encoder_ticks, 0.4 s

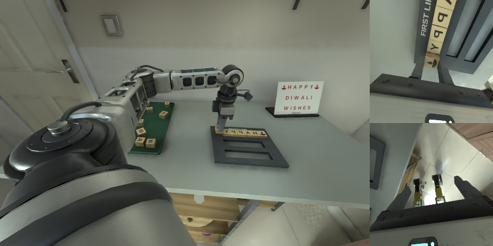R joints 104 36 -80 108 -74 104 -105, 386 -116 184, 0 0 -100, 0 -100 0, 110. L joints 87 57 -83 95 -92 94 -5, 467 300 60, 0 0 -100, -68 -73 0, 33. Torso joints 343. Base. Head 52 37. Camera 93 68 390, 49 63 -61, 79 -62 0
3226,2453,1141,3272,1211,3227,854,110,3033,2697,1101,3133,1006,3120,1992,33,343,0,0,2048,2639,2472

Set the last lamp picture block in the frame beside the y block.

3226,2453,1141,3272,1211,3227,854,110,3014,2695,1094,3132,993,3098,1993,20,343,0,0,2048,2639,2472
